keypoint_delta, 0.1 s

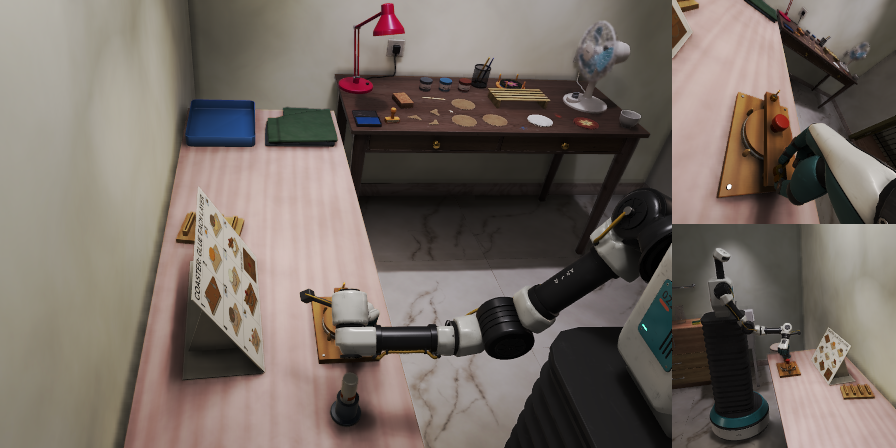R 115 1007 888, -1 100 0, 36 1 93, 9, tips 9 29 124, 16 62 126, 6 44 74, -10 40 66, -21 39 59. Base. Camera 1079, 5 61 79, 100 -8 0

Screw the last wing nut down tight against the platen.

R502501500503500506497500488t517507499i497500500m500500500r500500500l500500499 B500500500
